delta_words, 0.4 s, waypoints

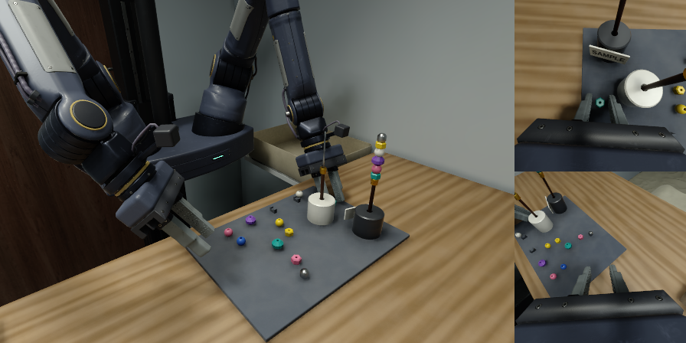R -86 293 377, 65 76 0, -1 0 -100, 34. L 174 385 634, 28 85 -45, -85 0 -53, 30. Base. Camera 1189, -1 44 90, 100 2 0

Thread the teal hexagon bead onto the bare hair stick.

L right 0 tipaway 0 close 18 B500500500
